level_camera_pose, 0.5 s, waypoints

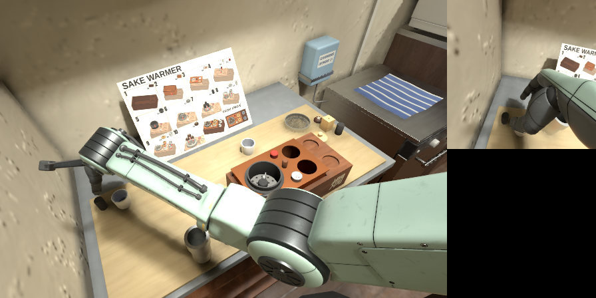R -371 504 394, -40 91 -9, -26 -2 97, 31, tips 20 21 149, 19 91 150, 8 52 90, -13 48 80. Base. Camera 651, -5 72 69, 100 7 0
R407626349460591491474498597031t500500500i500500500m500500500r500500500 B500500500

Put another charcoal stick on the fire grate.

R407635349460591491474498597031r500500499
